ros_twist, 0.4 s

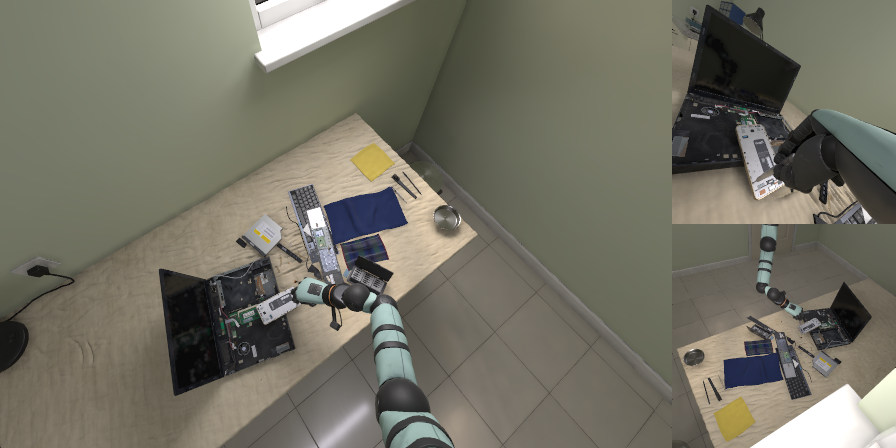R 397 2 859, 15 32 -94, 79 53 31, 0, tips 15 39 124, 21 54 125, 5 51 124, -12 43 55, -28 40 51. Base. Camera 246 -34 1777, 31 -22 -93, -59 -81 0

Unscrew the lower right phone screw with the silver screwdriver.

twist: {linear: {x: -0.007, y: 0.020, z: 0.005}, angular: {x: -0.31, y: -0.29, z: 1.00}}
gripper: {position: 0.000}
thumb: {thumb_x: 0.000, thumb_y: 0.000, thumb_z: 0.000}
index: {index_x: 0.000, index_y: 0.000, index_z: 0.000}
middle: {middle_x: 0.000, middle_y: 0.000, middle_z: 0.000}
ring: {ring_x: 0.000, ring_y: 0.000, ring_z: 0.000}
little: {little_x: 0.000, little_y: 0.000, little_z: 0.000}
cmd_vel: {linear: {x: 0.000, y: 0.000}, angular: {z: 0.000}}
